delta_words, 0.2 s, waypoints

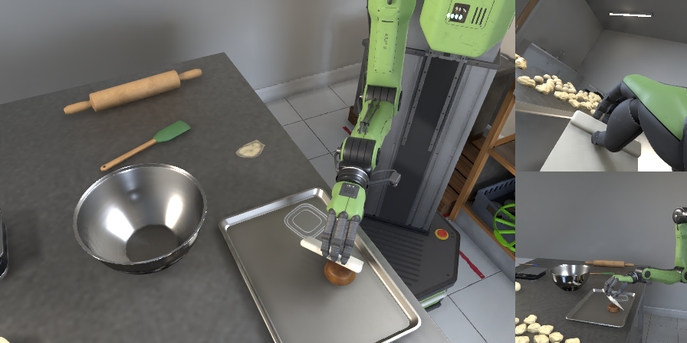R 159 717 494, -21 74 -63, -27 -67 -69, 20, tips 12 27 124, 23 62 126, 5 62 125, -13 62 122. Camera 1583, 0 71 71, 100 0 0

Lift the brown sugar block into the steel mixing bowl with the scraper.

R right 2 down 3 near 27 tipaway 1 ccw 1 tipright 2 close 15t505541481i497478491m500490496r501491497
